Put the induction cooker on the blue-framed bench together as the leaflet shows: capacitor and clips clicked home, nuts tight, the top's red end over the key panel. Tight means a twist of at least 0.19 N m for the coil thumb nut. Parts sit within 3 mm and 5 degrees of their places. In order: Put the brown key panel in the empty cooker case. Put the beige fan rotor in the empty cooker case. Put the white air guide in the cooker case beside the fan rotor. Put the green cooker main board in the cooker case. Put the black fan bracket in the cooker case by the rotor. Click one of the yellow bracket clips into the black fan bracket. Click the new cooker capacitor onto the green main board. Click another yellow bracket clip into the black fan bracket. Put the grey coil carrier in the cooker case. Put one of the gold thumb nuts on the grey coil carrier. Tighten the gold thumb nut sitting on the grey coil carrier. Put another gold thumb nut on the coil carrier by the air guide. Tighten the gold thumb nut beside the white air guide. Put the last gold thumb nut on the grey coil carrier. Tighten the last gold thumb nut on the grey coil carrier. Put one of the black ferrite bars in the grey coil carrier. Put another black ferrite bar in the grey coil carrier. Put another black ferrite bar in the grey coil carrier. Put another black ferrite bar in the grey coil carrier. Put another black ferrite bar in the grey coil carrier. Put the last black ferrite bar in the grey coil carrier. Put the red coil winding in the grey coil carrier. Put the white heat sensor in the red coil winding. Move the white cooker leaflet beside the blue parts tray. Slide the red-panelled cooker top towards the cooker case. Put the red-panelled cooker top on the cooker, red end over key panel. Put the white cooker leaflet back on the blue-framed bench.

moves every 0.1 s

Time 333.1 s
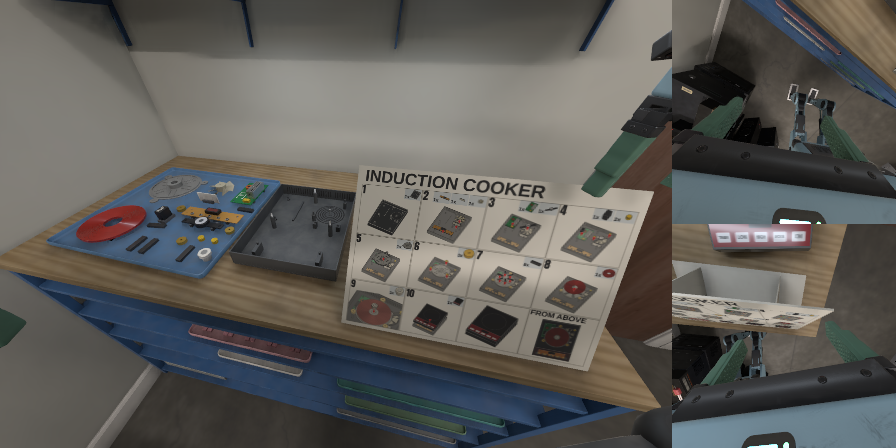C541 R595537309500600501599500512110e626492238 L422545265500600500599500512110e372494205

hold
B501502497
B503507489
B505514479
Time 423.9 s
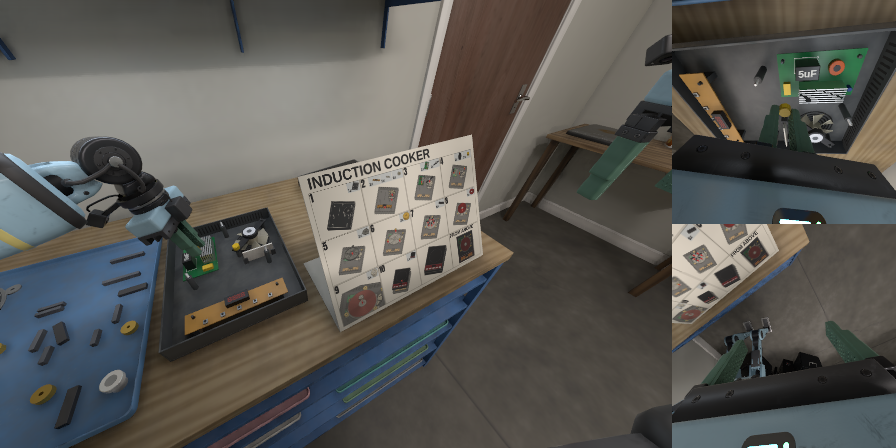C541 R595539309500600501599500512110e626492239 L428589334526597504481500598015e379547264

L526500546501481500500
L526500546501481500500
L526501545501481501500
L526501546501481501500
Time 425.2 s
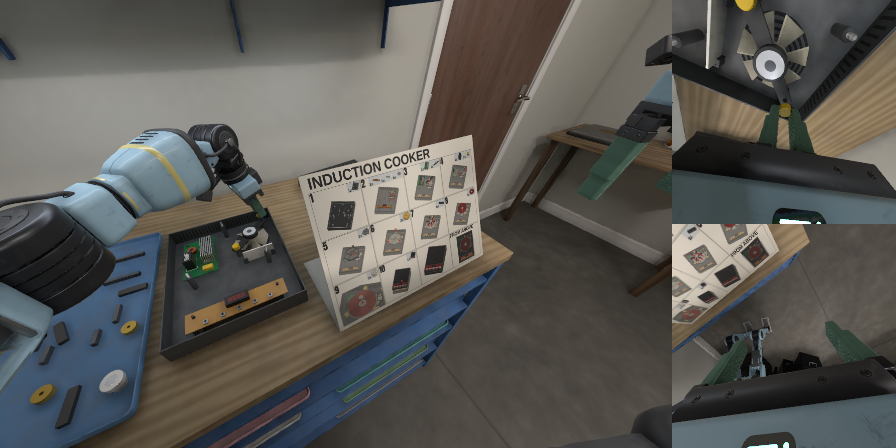C541 R595539309500600501599500512110e626492239 L450594371520596517433500574015e420545287

L500501500
L501502500
L501504500
L501505500
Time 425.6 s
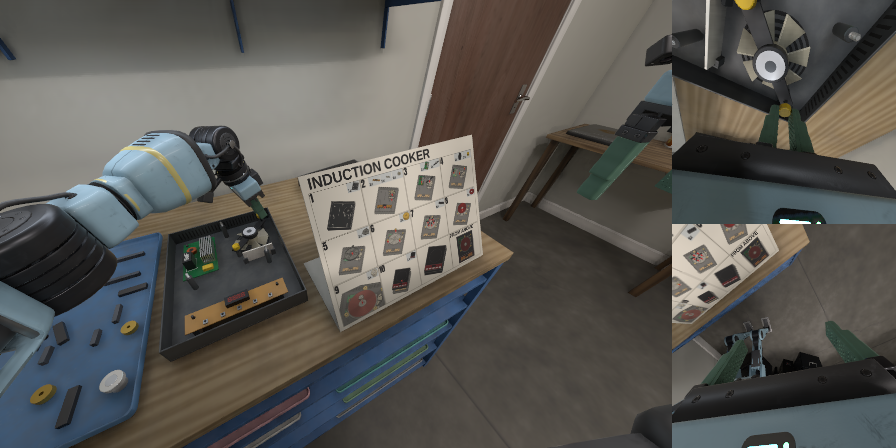C541 R595539309500600501599500512110e626492239 L450596371520597517433500575015e420546287

L500506500
L500506500
L500506499
L500506499
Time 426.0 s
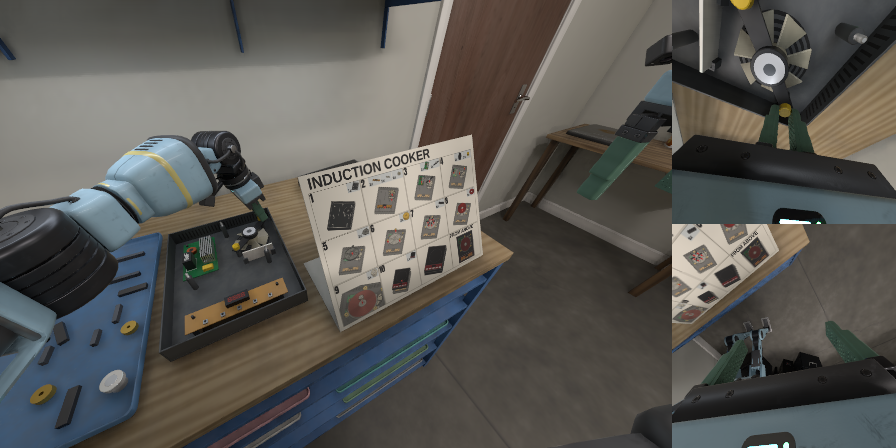C541 R595539309500600501599500512110e626492239 L450598371520596518433500574015e420547287

L500506500
L499509499
L500511499
L500510499
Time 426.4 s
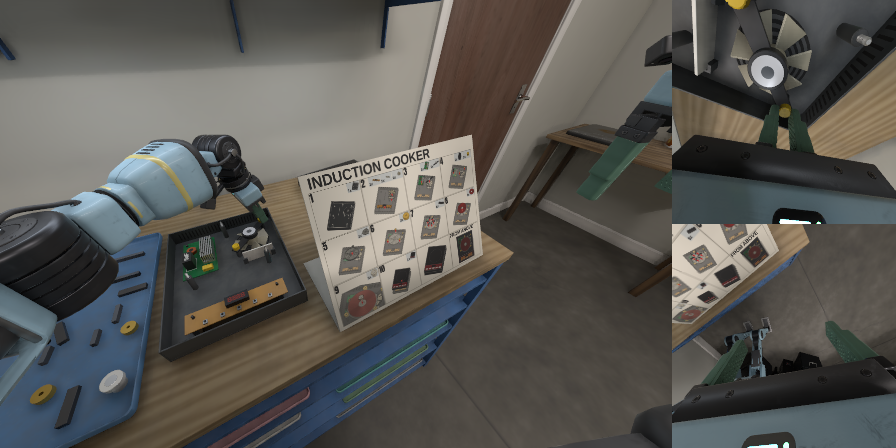C541 R595539309500600501599500512110e626492239 L450599371520596518433500575015e420548287

L500509499
L500512499
L500514499
L500515499498500500500
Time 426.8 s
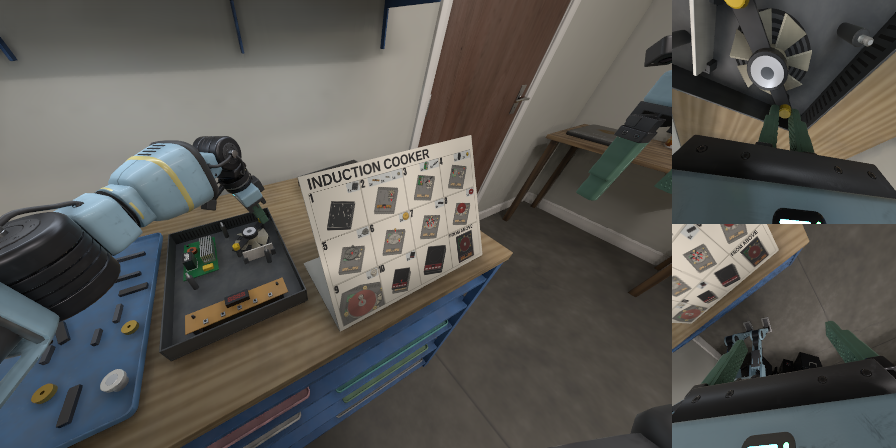C541 R595539309500600501599500512110e626492239 L450600372520596519433500574015e420549287

hold
L500501500499500500500
hold
hold
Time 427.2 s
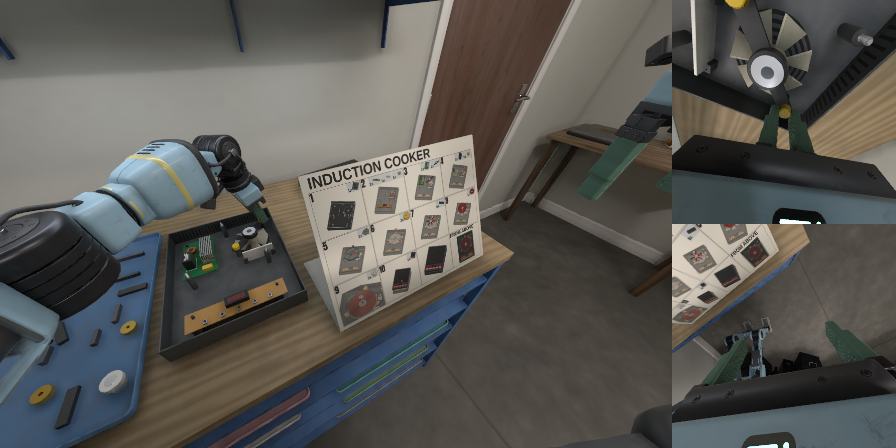C541 R595539309500600501599500512110e626492239 L450600371520596517433501575015e420548287

hold
hold
hold
L500501499499500500510
L500501499499500500508
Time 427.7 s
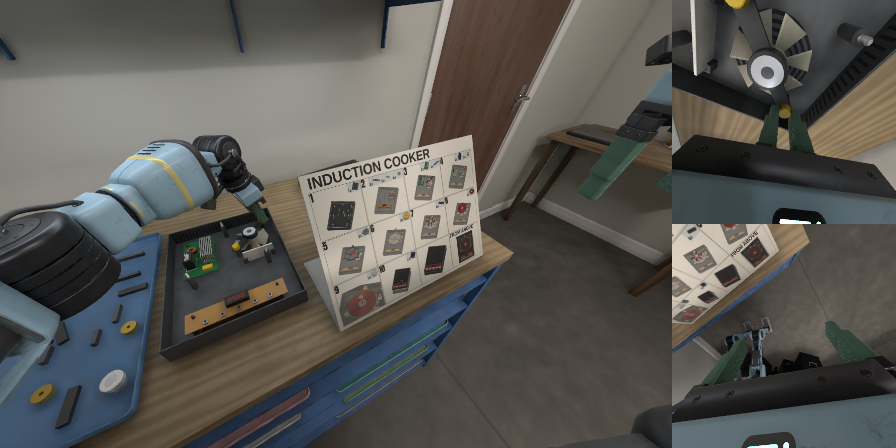C541 R595539309500600501599500512110e626492239 L450600371520596517433501574018e420548287

hold
hold
L499492499
L498477499
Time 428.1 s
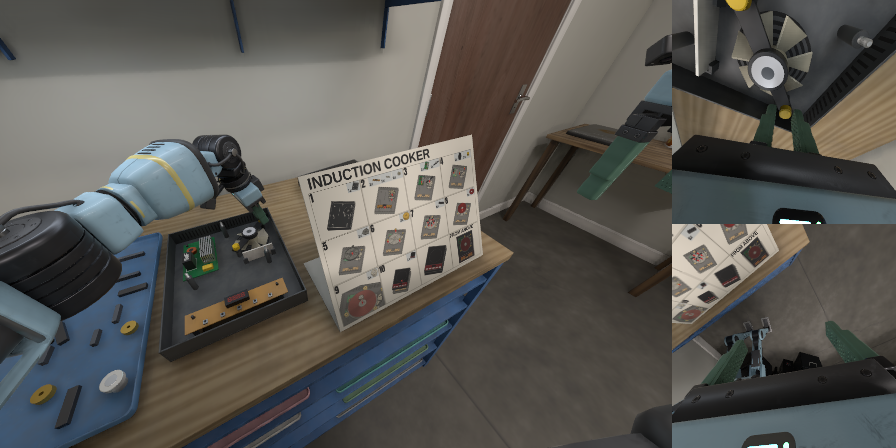C541 R595539309500600501599500512110e626492239 L450599371520597517433501575023e420548287

L486471494500498500500
L469480484500495500500
L454491477500493500530
L449497475500492500500
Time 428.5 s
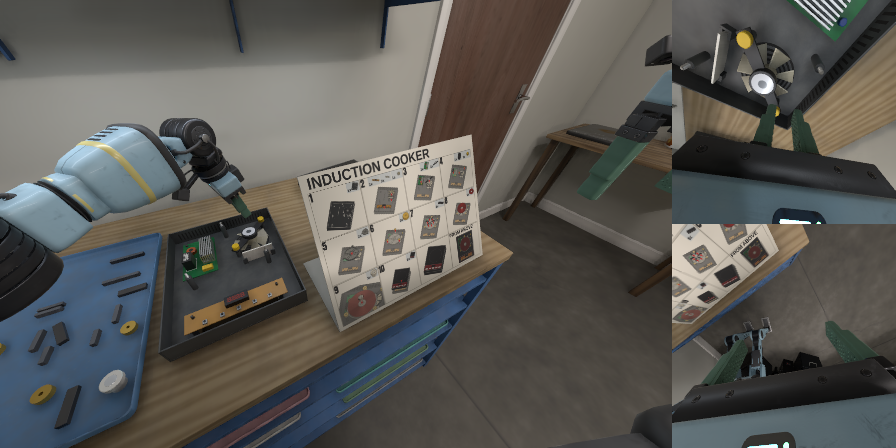C541 R595539309500600501599500512110e626492239 L438590365519597518429500570028e405544282

L449500475500493500500
L450500475500493500500
L451500475499493499500
L450500474499493499500
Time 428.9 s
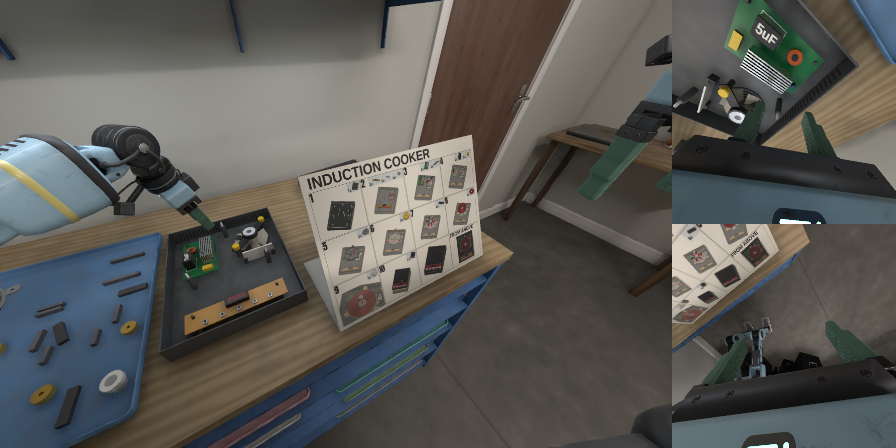C541 R595539309500600501599500512110e626492239 L417590355517596520422500562053e386545270

L450501474500493500500
L450500475500492500500
L451500475499492500500
L451500475499493500500
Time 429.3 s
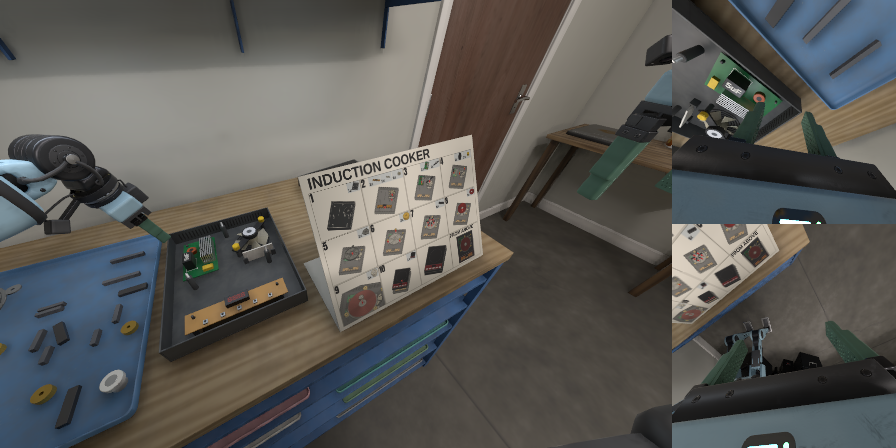C541 R595539309500600501599500512110e626492239 L395590344515596522415501552053e373546256

L450501474500493500500
L450500474500493500500e482498471
L450500474500493500500e484496471
L451500475500493500500
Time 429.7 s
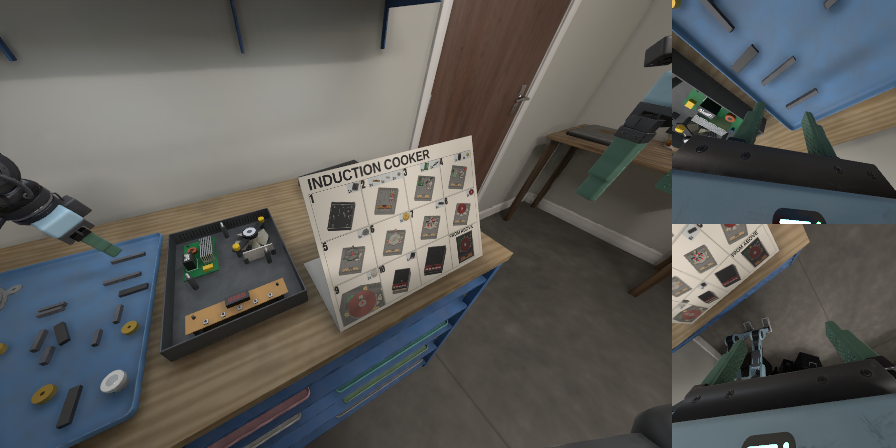C541 R595539309500600501599500512110e627492239 L373590333512596524410501543053e364545243

L450501474499493500500
L450499475500493501500
L450500474500492501500
L451500474500492500500
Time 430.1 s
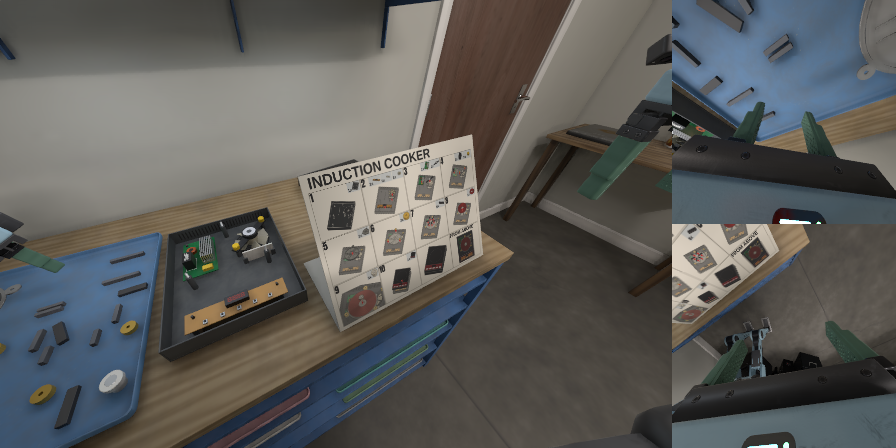C541 R595539309500600501599500512110e626492239 L351590322509596525406500533053e360545233

L451500475499493500500
L450500475499493500500
L450500474500493500500
L451500474500493500500
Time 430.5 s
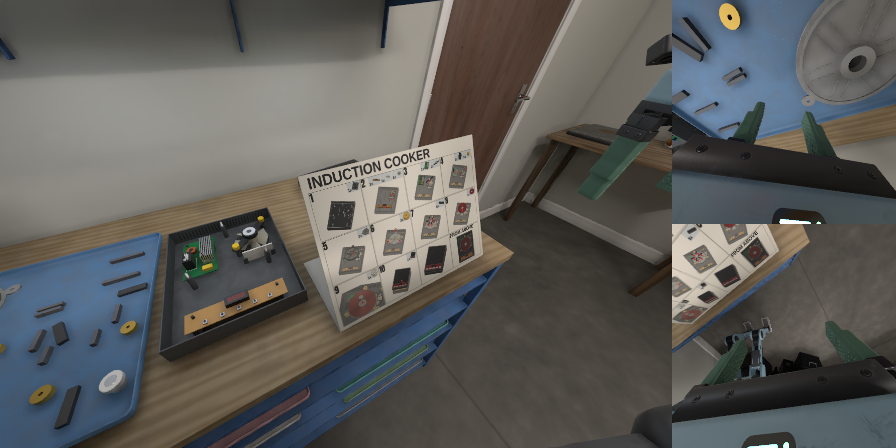C541 R595539309500600501599500512110e626492239 L329590311507596525403501523053e359545228

L452501475500492501500
L453502476500492501500
L462508480500494501500
L478518489
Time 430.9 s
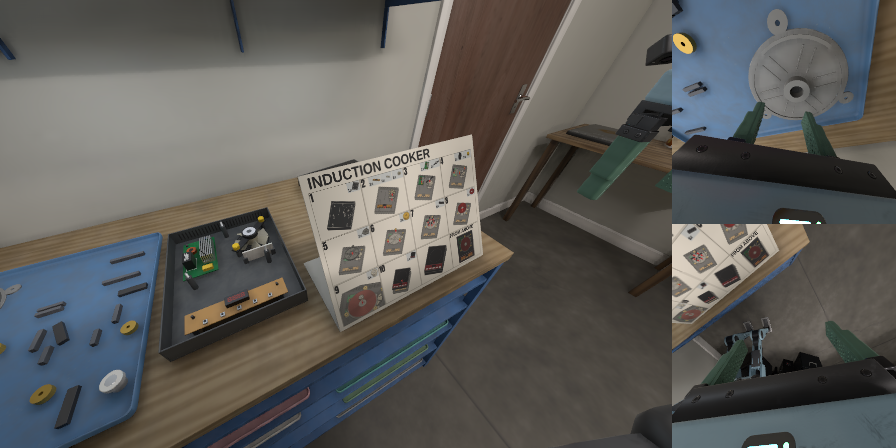C541 R595539309500600501599500512110e626492239 L310591301504596526401501512053e359545230

L490519495
L497510499
L500502500500499500500
hold
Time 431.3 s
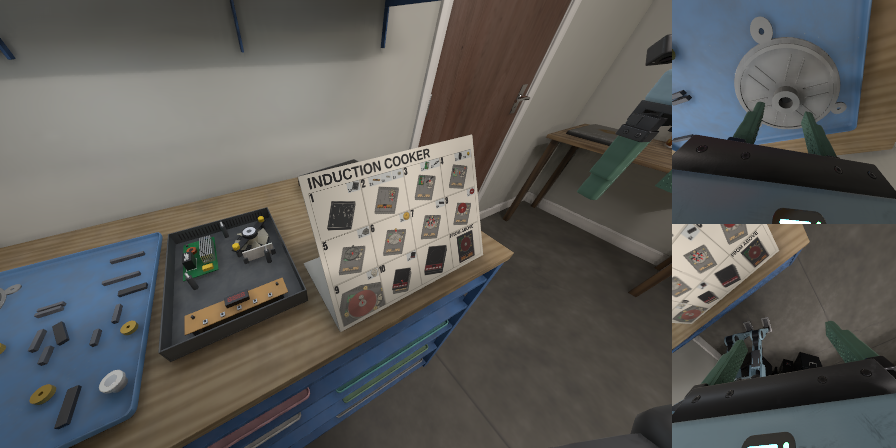C541 R595539309500600501599500512110e626492239 L307596300503596526401500511053e359547231

hold
L499512503
L499524506500499500500
L500525505
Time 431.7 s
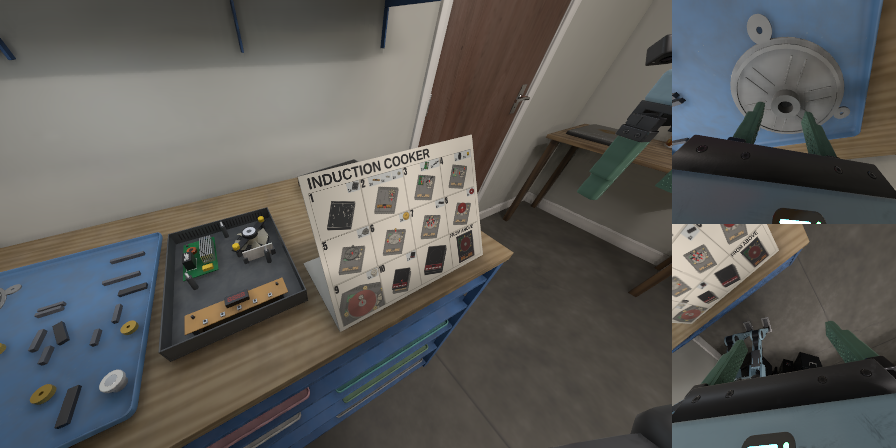C541 R595539309500600501599500512110e626492239 L307601302503596526401501510053e360549233

L499518501
L499509500501500500500
L500502500
hold
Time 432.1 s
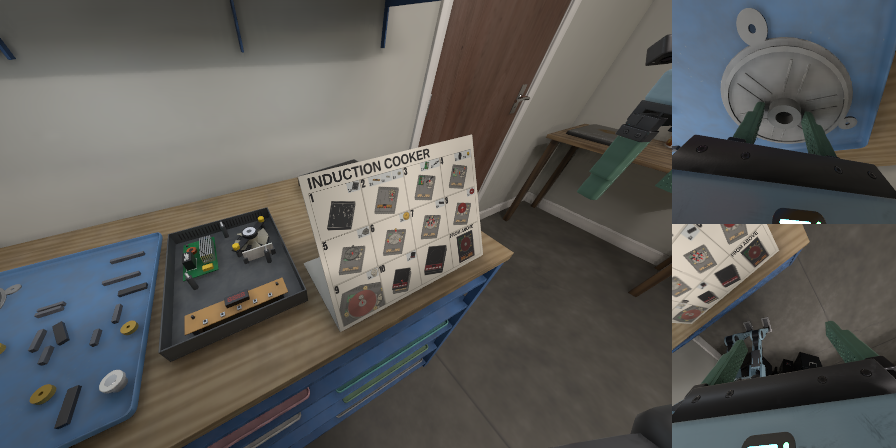C541 R595539309500600501599500512110e626492239 L307606302503596527401501510053e360550233

hold
hold
L500500500500500500460
L500500500500500500460
L500500500500500500460
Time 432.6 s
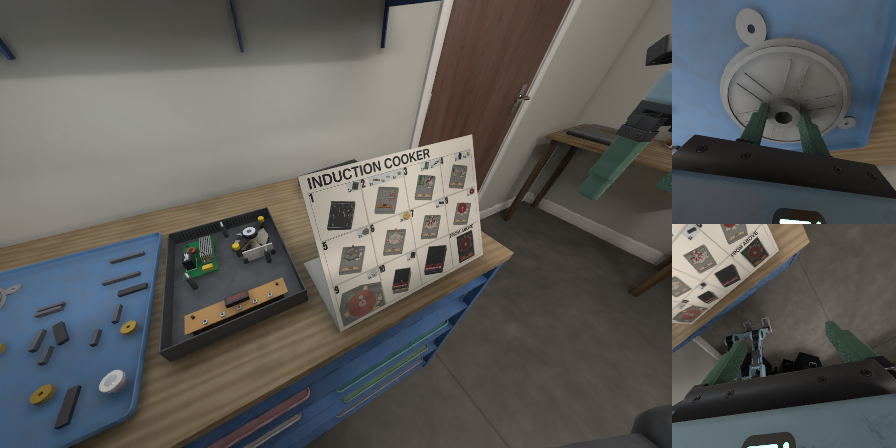C541 R595539309500600501599500512110e626492239 L307606302503596527401501510042e360550233

L500500500500500500490
L500500500500500500490
L500500500500500500490
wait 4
L500487500
L501473500
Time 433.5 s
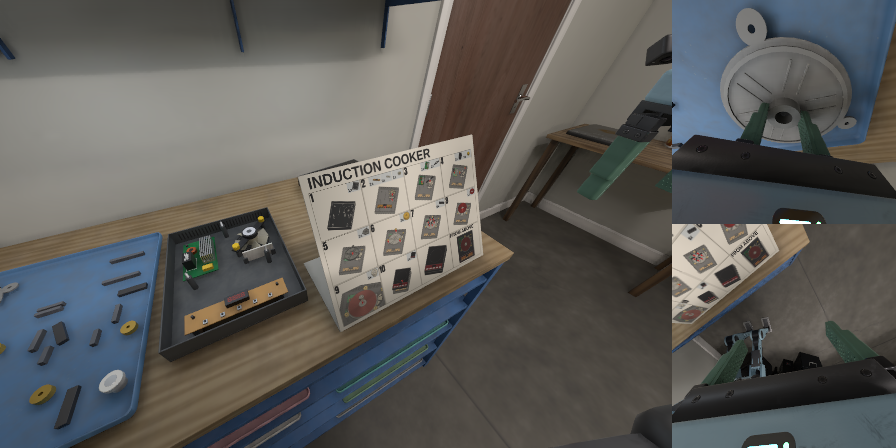C541 R595539309500600501599500512110e627492239 L307602302503596527401501510042e360550233

L505462502
L512460504500502500500e497482493
L527472509500506500500
L542488514500510500500
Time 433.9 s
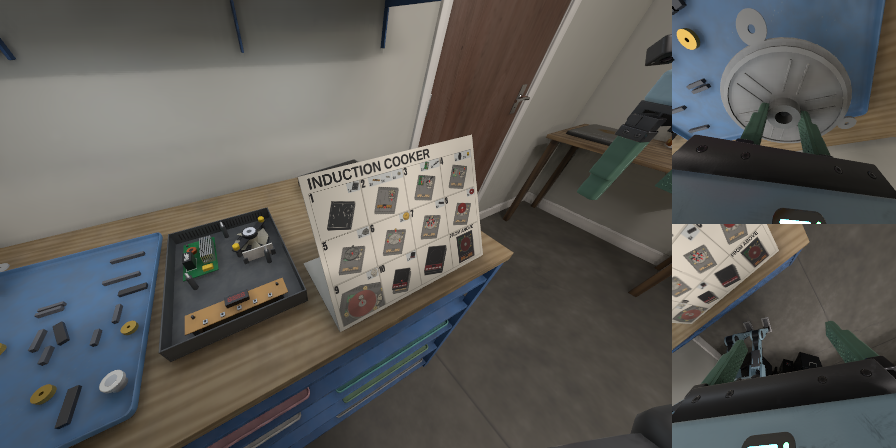C541 R595539309500600501599500512110e626492239 L316589304504596527401500516042e359544229

L549498516500512499500
L551500516500512499500
L552500516500511499500
L552500516500511500500
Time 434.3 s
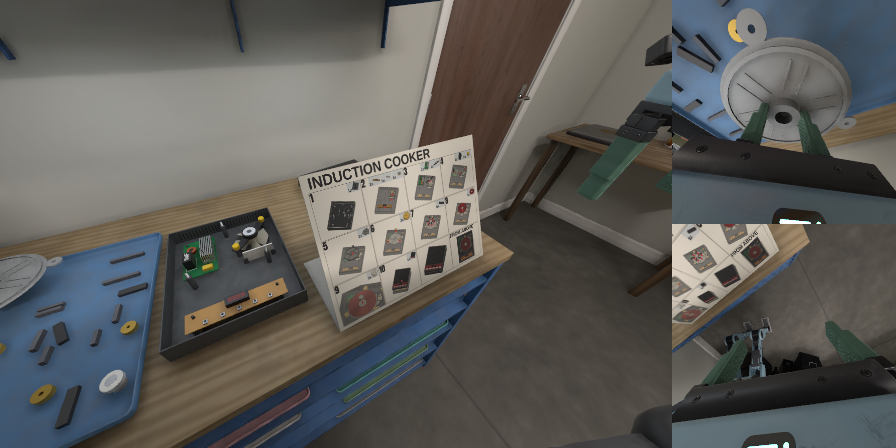C541 R595539309500600501599500512110e626492239 L338589311509596525406500533042e358545224

L551500517500512500500
L551500517500512499500
L551501517500511499500
L551501516500511500500
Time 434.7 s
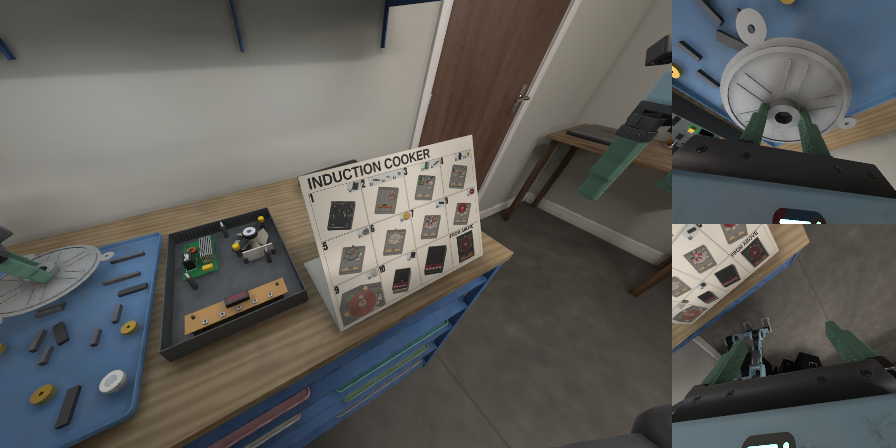C541 R595539309500600501599500512110e626492239 L360589318513596523413500548042e359545228

L551500516500511500500e505499517
L551500516500512499500e506497519
L551500516500512499500
L550500516500511500500
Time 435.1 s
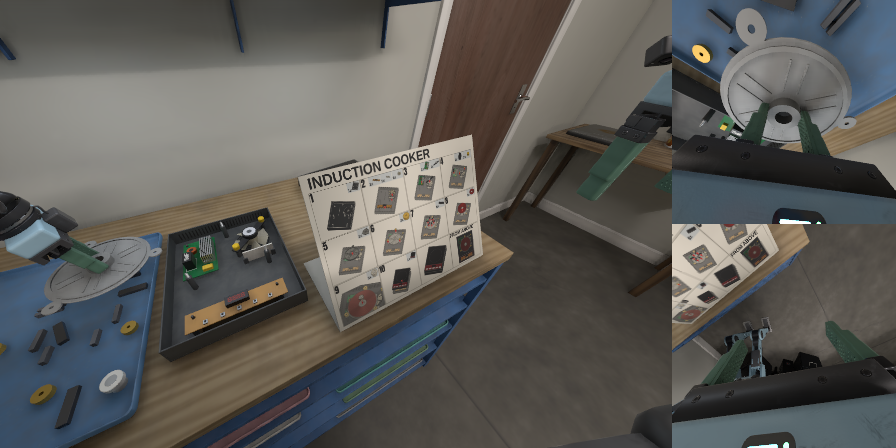C541 R595539309500600501599500512110e626492239 L382589324517596520422501563042e361545236

L550500516500511500500
L551501516500511500500
L551500516500511500500
L551500516501511499500
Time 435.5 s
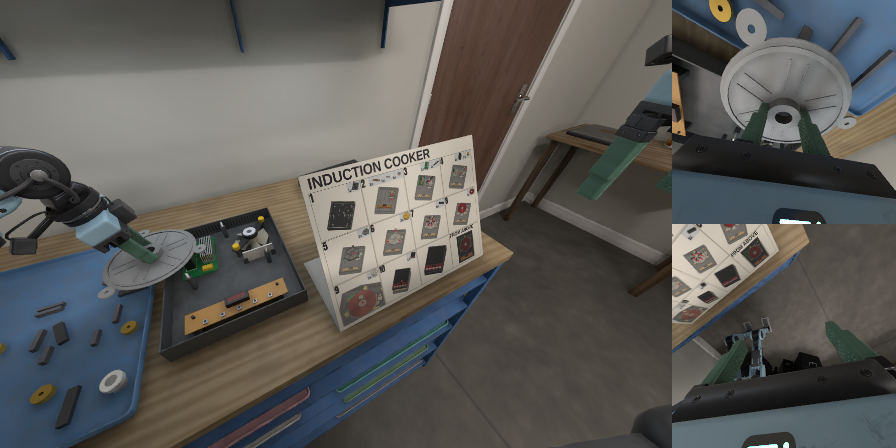C541 R595539309500600501599500512110e626492239 L404590331520596517434500575042e367546248

L551500515501512499500e518498528
L550500515500512500500
L549499515500511500500
L547501514500510500500
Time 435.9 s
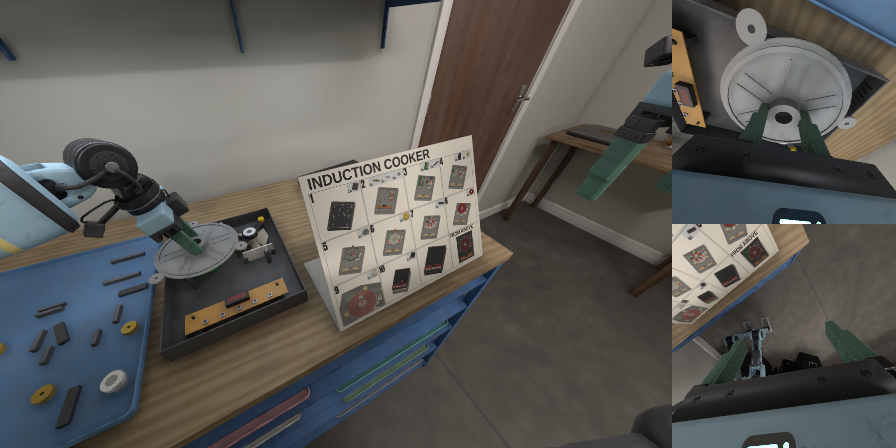C541 R595539309500600501599500512110e626492239 L426590337523596513448501585042e376546260

L539500512500508500500
L529500509500506500500
L516499505501504499500
hold
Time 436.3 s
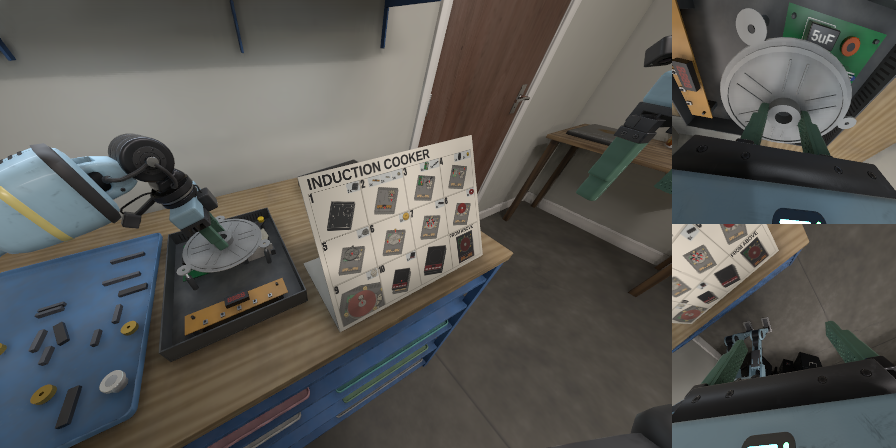C541 R595539309500600501599500512110e626492239 L436590340524596512455500589042e383546268

L500500500500500500500
hold
hold
L500500499
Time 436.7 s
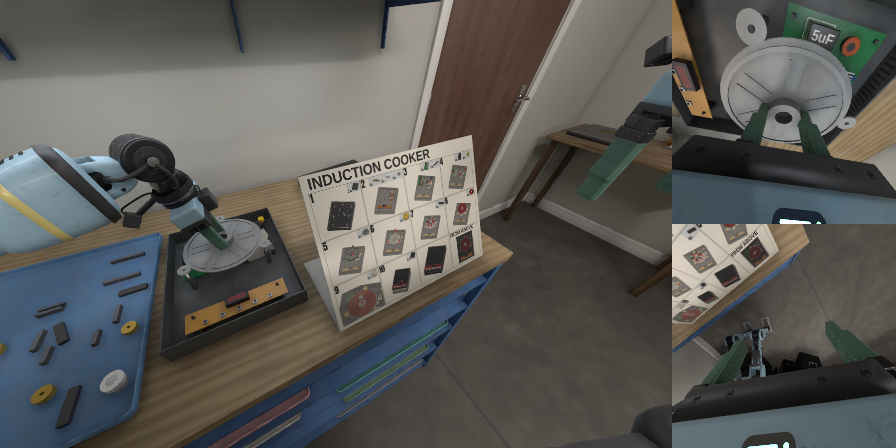C541 R595539309500600501599500512110e626492239 L437590340524596512455500589042e384546268

L500501499499500501500
L500503499
L500505500500500500500
L499506500
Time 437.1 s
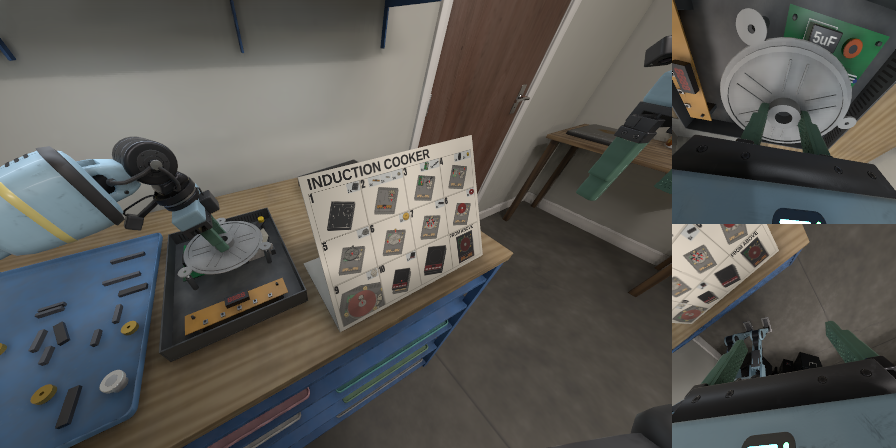C541 R595539309500600501599500512110e626492239 L436592340523597511455501589042e384547268

L500505500
L500505500
L500505500
L500505500
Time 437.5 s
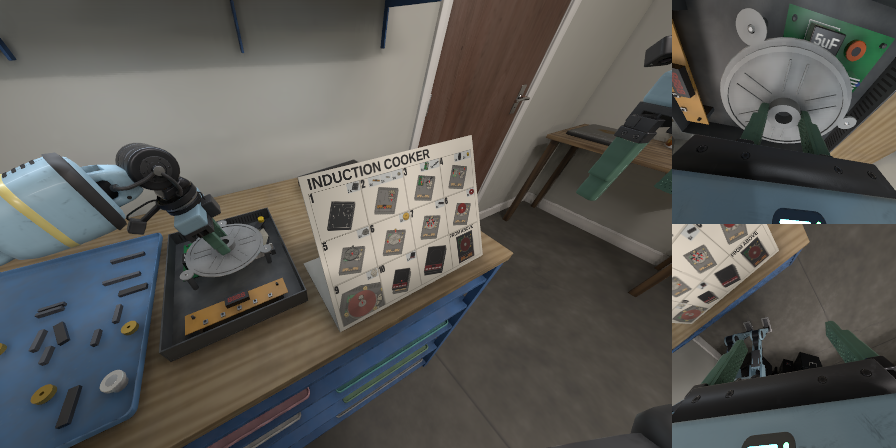C541 R595539309500600501599500512110e626492239 L436594340524597511455501589042e384548268

L500506500
L500506499
L500504500
L500500500
hold
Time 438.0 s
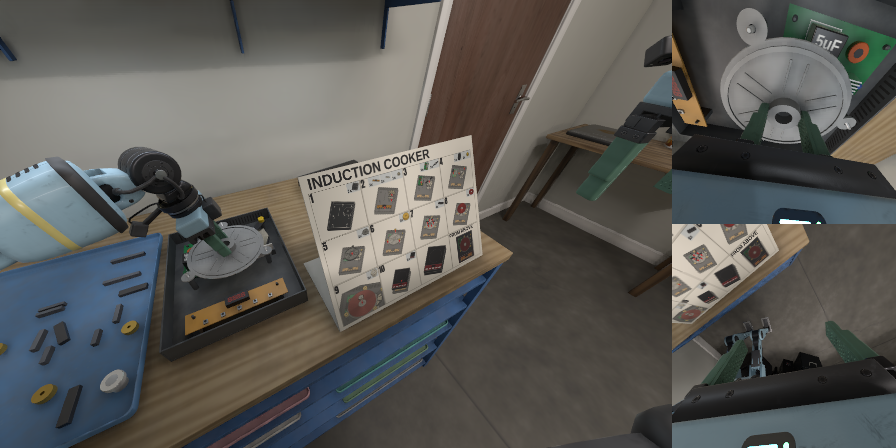C541 R595539309500600501599500512110e626492239 L436596340524596511454501589042e384549268

hold
hold
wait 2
L500500500500500500510
hold
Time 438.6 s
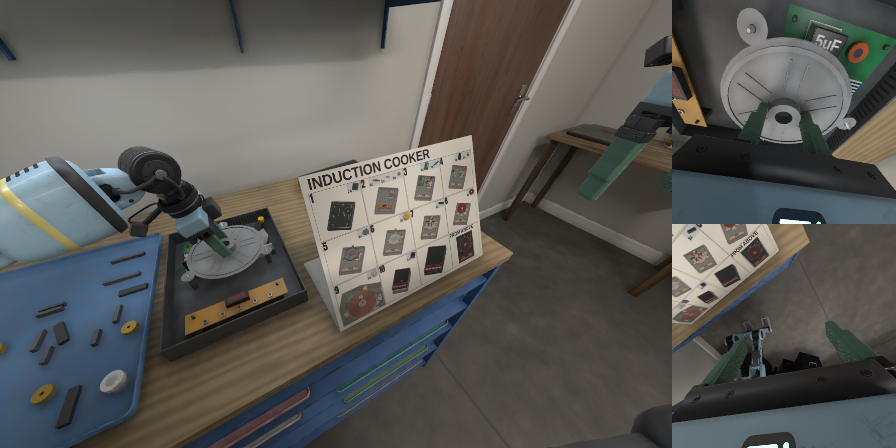C541 R595539309500600501599500512110e626492239 L436595340524597511454501589051e384549268

hold
hold
L499497499
L497484496499499500500
L492475490499497501500
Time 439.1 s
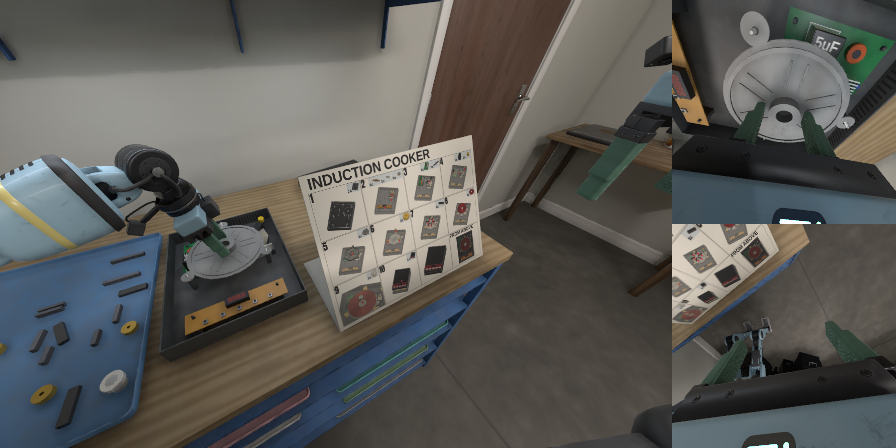C541 R595539309500600501599500512110e626492239 L436593339523597511454501589052e383548267

L480482476497492504500
L469495463495486505481
L464501457495484506500
L463502455495484506500
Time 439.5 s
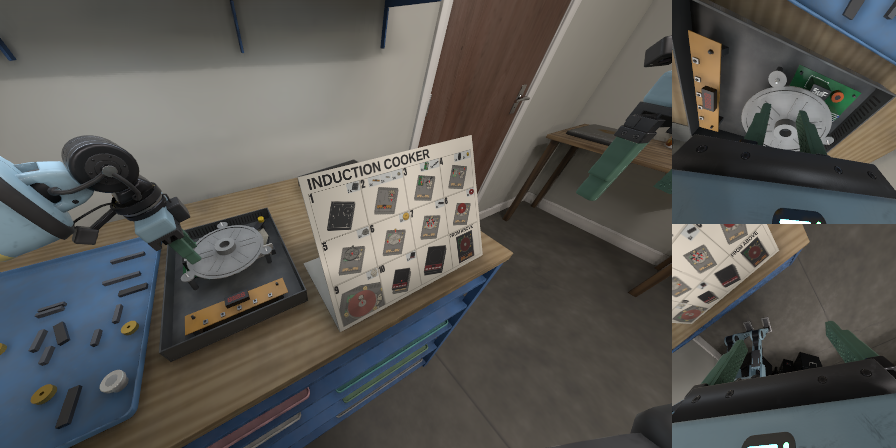C541 R595539309500600501599500512110e627492239 L424589325515598509439502579033e373545257

L463503455494484506500
L463504455494484506500
L464504457494485506500
L468507461495486506500
